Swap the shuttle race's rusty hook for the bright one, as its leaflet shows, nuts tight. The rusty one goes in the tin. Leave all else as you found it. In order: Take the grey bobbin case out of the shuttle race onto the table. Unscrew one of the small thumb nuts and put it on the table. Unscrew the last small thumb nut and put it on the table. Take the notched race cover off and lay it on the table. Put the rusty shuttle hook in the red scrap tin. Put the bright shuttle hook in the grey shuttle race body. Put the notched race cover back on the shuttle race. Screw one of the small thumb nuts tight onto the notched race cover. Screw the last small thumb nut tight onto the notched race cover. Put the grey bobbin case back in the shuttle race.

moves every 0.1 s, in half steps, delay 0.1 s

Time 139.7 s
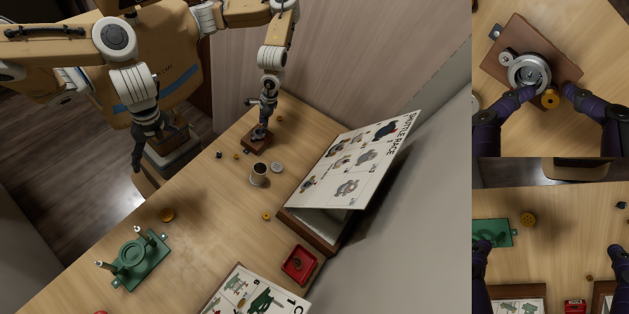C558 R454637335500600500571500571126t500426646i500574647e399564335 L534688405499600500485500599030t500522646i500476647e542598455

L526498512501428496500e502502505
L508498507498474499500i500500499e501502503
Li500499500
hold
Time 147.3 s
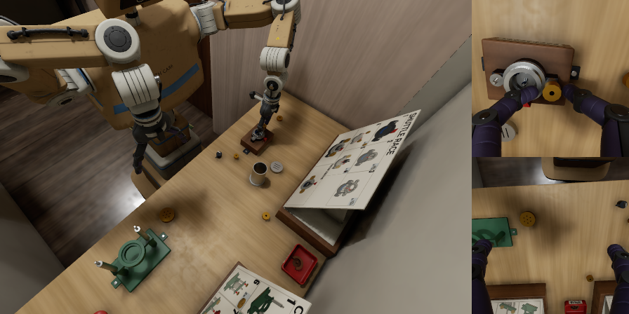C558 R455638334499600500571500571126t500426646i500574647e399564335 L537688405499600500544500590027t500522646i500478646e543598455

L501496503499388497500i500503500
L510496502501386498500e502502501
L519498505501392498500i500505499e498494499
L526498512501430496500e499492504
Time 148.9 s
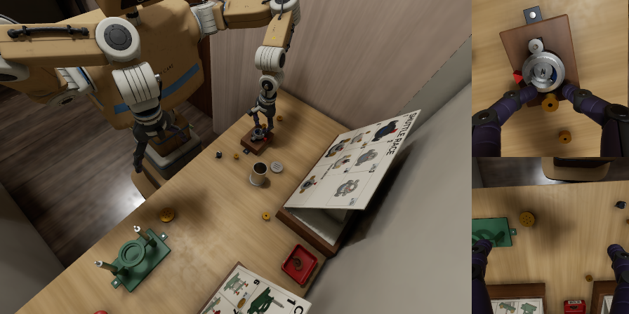C558 R455638335500600500571500571126t500426646i500574647e399564335 L533687403500600500438500578027t500522646i500478647e541597452

L501498504
L511498510
L519500518
L516500514
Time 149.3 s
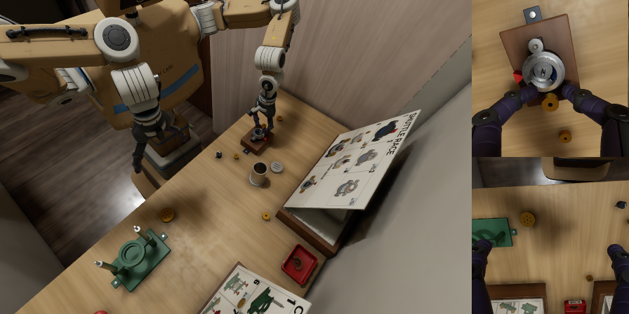C558 R455638335500600500571500571126t500426646i500574647e399564335 L534687404500600500438500578027t500522646i500478647e542597454

L509502510
hold
L499498502
hold
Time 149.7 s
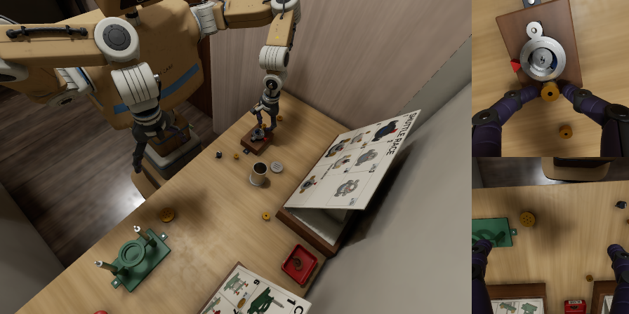C558 R455638335500600500571500571126t500426646i500574647e399564335 L537687405500600500438500578027t500522646i500478647e542598455

hold
Lt500496500i500505500
hold
L499496502t500496500i500505500
Lt500496500i500505500
Lt500495500i500505500
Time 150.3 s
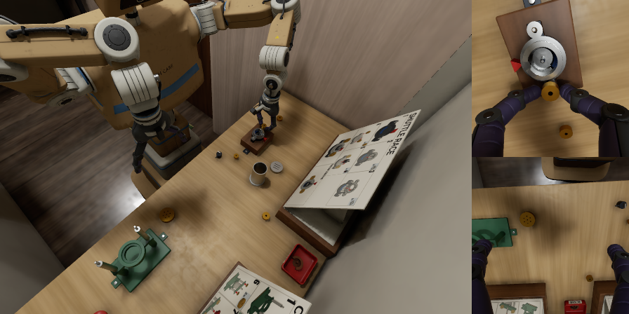C558 R455638335500600500571500571126t500426646i500574647e399564335 L537687406500600500438500578019t500518646i500482647e542598455

L497498501t500498499i500503499
Lt500495497i500509496
Lt500491496i500515494
L497498501500524500500t500490496i500516493
L497496501500568500500t500489496
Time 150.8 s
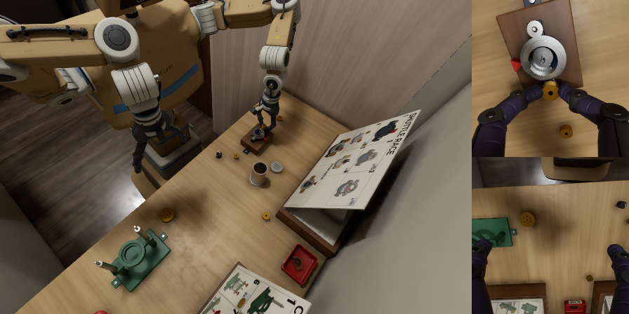C558 R455638335500600500571500571126t500426646i500574647e399564335 L537687406500600500444500583015t500516645i500485646e542598455

L497496501500600500500e493484495
L497496501500610500500
L497496501500610500500
L497496501500612500500
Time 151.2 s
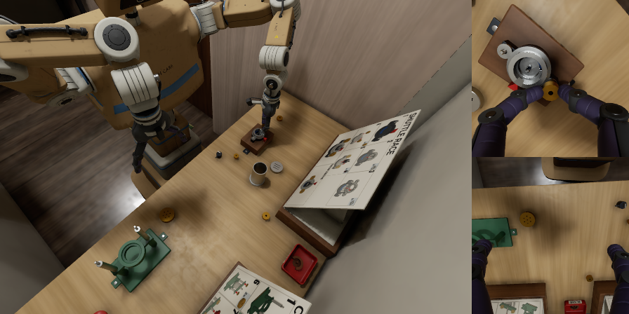C558 R455638335500600500571500571126t500426646i500574647e399564335 L537688406500600500517500599014t500516646i500485646e541595455

L497496501500612500500e492484493
L497496501498610499500
L498496499498612499500e497496497
L498496499500610500500
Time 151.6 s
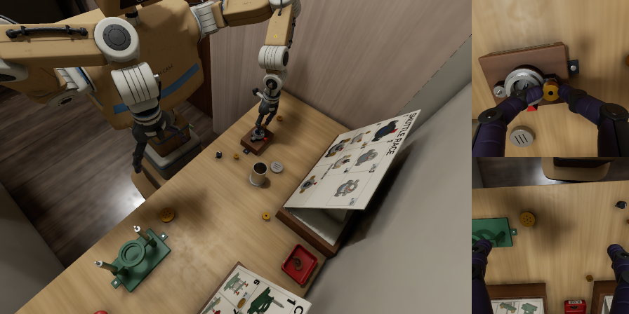C558 R455638335500600500571500571126t500426646i500574647e399564335 L537687406500600500579500561015t500516646i500485646e540592455

L498496499500610500500e498502493
L498496499500612500500e501506496
L498496499498610499500
L498496499499612497500e499502496
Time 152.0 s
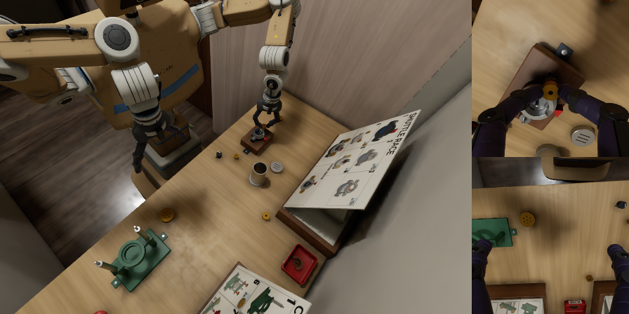C558 R455638335500600500571500571126t500426646i500574647e399564335 L537688406499600500596501473014t500516645i500485646e540593455

L497496501499610497500
L496496501500610500500
L496496499500610500500e499502496
L496496499500610500500
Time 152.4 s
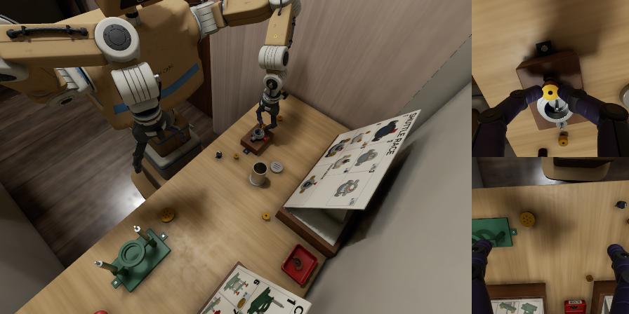C558 R455638335500600500571500571126t500426646i500574647e399564335 L537688406500600500554500416014t500516645i500485646e540592454

L496496501500610500500
L496496501500612500500e503506499
L496496501498612499500
L497496501498608499500
